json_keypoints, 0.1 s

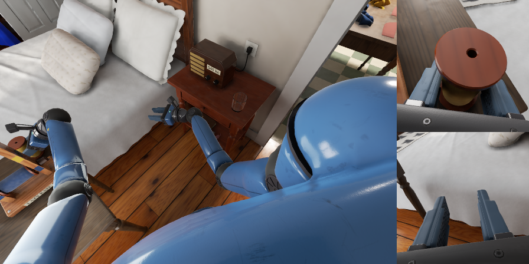R 679 -110 -14, 68 68 -26, 71 -71 -1, 38. L 712 404 49, 15 83 -53, 98 -18 0, 48. Base. Camera 103 -36 665, 46 -27 -85, -50 -86 0
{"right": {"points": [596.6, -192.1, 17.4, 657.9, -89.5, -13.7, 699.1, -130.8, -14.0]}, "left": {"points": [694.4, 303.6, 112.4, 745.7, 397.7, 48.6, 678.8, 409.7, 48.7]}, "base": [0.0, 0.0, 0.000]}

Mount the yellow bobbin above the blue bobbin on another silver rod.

{"right": {"points": [590.4, -192.0, 26.1, 651.8, -89.4, -5.1, 692.9, -130.7, -5.4]}, "left": {"points": [697.0, 305.8, 140.5, 743.0, 400.3, 75.6, 685.2, 409.1, 73.7]}}
